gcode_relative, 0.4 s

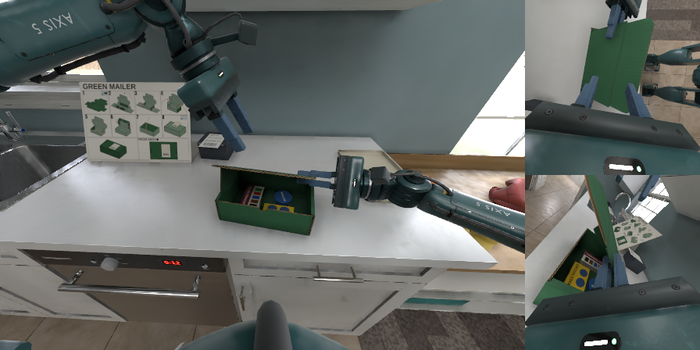R 449 -77 1048, 24 97 -7, 58 -8 81, 7. L 433 55 1157, 9 -42 -90, -97 16 -18, 50. Base. Head 2 37. Camera 116 3 1301, 80 3 -60, 4 -100 0

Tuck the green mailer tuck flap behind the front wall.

T1 G91 G1 X0.0 Y0.0 Z0.0 A0.0 B0.0 C0.0 S0.0
T2 G91 G1 X1.1 Y-71.1 Z-19.7 A7.0 B-1.3 C1.3 S49.6
